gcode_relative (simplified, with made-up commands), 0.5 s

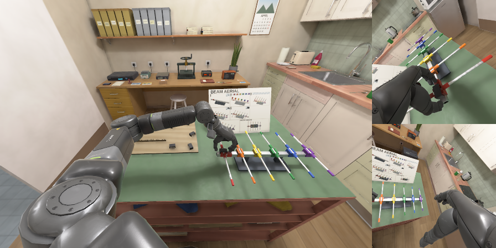R 445 -130 519, 0 0 -100, 100 0 0, 96, tips 15 -12 123, 21 106 124, 4 106 125, -13 107 122, -28 104 102. L 489 166 104, 0 0 -100, -60 80 0, 48, tips 15 -15 124, 23 -78 125, 7 -79 125, -10 -40 64, -22 -40 58. Base. Head 38 36. Camera 75 55 557, 62 50 -61, 62 -79 -2

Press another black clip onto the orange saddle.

T2 G91 G1 X24.6 Y76.4 Z24.9 A0.0 B0.1 C11.3 S47.9
T2 M100 (ring) 0.0 0.0 1.1
T2 M100 (little) 0.7 0.1 1.2
